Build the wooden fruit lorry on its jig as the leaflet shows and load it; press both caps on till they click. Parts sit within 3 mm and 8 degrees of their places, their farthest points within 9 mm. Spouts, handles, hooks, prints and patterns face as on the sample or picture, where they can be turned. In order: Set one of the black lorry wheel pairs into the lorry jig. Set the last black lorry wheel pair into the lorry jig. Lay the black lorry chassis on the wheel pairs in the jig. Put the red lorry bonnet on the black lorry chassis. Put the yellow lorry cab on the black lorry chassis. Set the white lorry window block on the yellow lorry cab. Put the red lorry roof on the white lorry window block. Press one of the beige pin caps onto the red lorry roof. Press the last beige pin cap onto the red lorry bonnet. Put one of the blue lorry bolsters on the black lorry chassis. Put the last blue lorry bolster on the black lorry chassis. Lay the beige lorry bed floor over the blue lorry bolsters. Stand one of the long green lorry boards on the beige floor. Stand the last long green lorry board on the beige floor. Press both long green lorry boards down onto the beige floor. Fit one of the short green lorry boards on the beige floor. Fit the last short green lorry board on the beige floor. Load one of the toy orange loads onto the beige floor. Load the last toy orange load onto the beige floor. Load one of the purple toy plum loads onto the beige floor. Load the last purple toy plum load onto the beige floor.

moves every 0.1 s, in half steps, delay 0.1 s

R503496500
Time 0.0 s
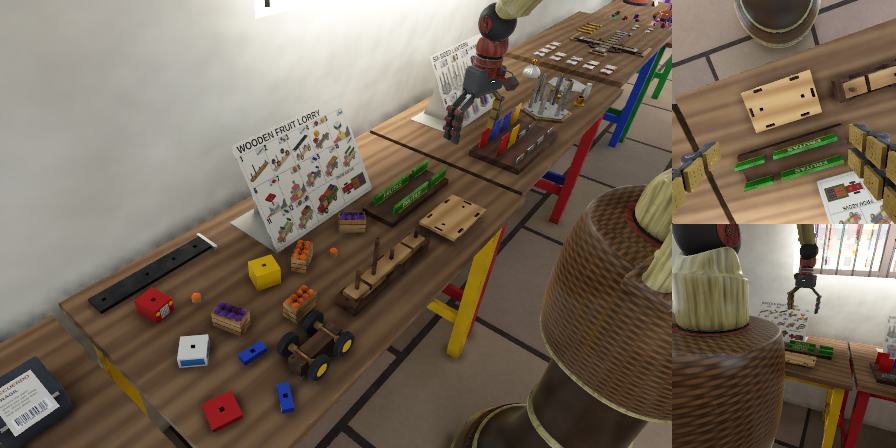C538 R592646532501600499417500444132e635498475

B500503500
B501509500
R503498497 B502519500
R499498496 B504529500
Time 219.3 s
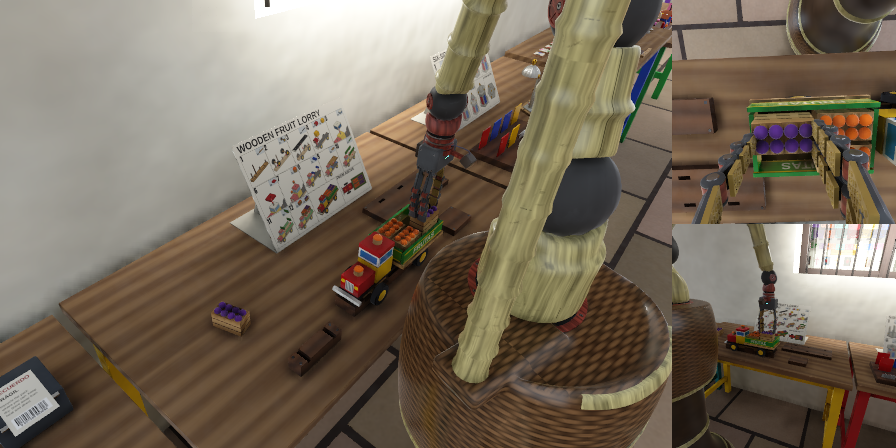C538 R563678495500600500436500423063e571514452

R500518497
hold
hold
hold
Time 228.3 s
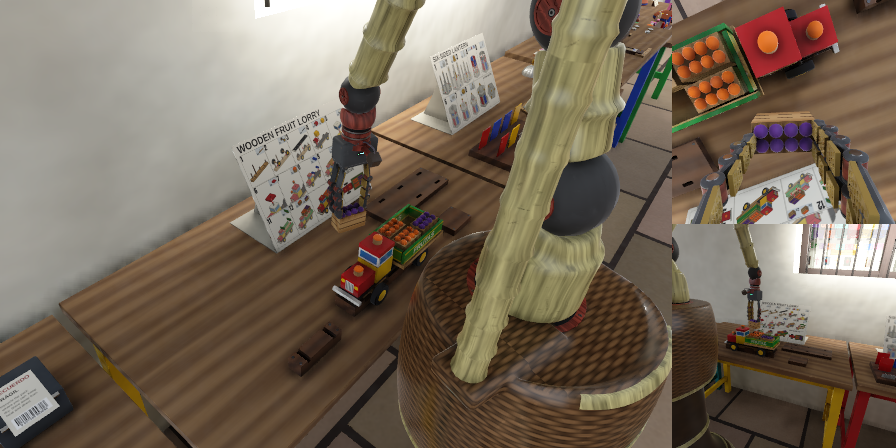C538 R518670488499600499416499446063e546511442

R625464547501460499500
R622470544500468497500
R615478543501478499500
R594496535502486496500
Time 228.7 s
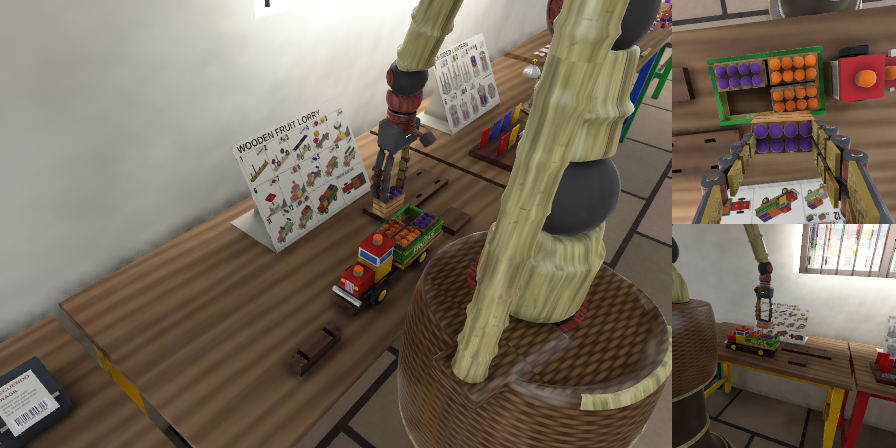C538 R542664497499600499432499426063e560507443

R570512527
R539522515500496497500
R514522506
R501512499
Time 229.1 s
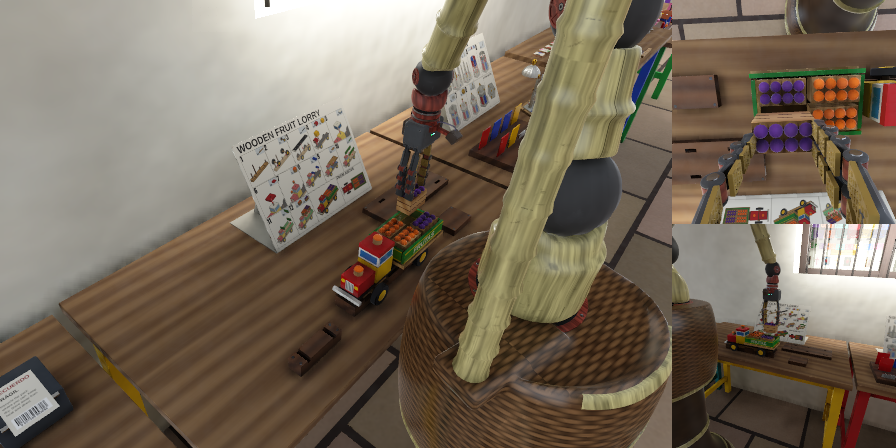C538 R555667502500600499436499423063e567508447

R499502496
hold
hold
hold
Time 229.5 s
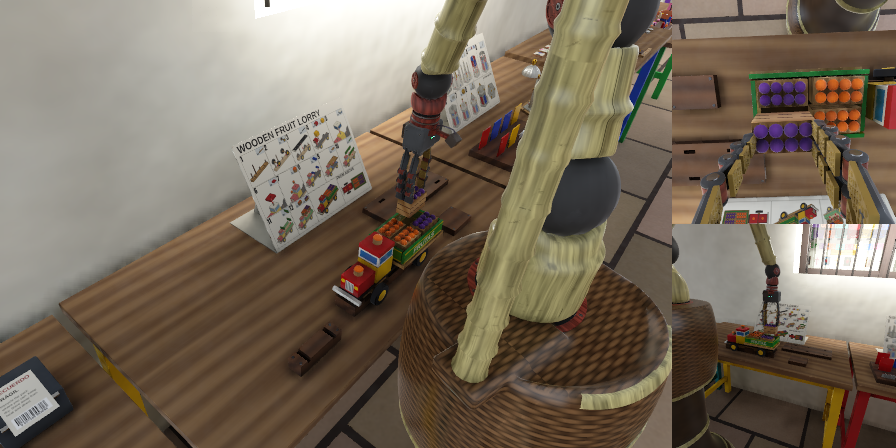C538 R555668502500600500436500423063e567510448

hold
hold
R499498499
hold
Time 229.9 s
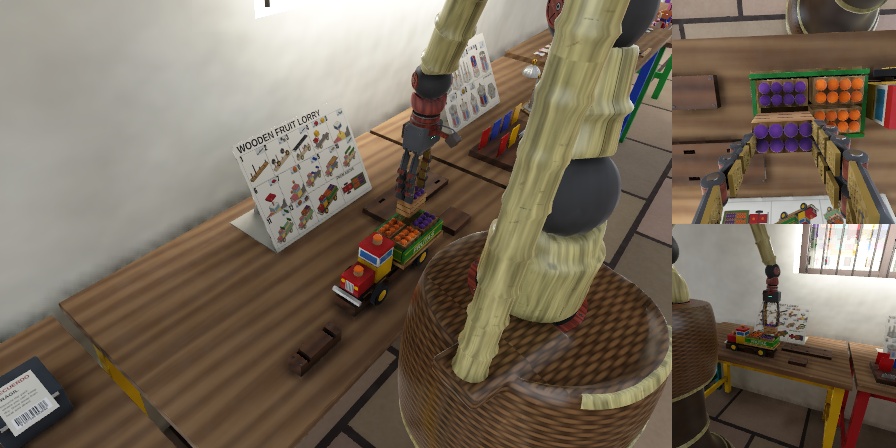C538 R555668502500600500436500423063e567510449

hold
R500496497
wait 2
R500506497
R500518497
R500536497
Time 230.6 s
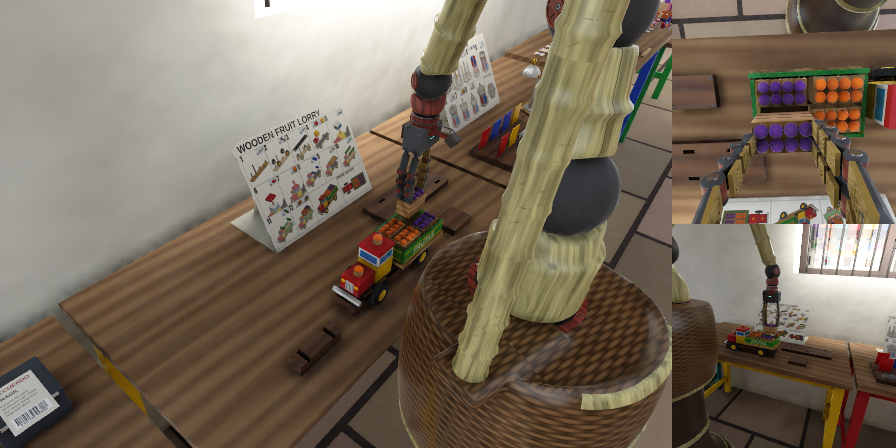C538 R554669502500600500436500423063e567510449

R500544500
R501550499
R501544499501500501500
R500532497
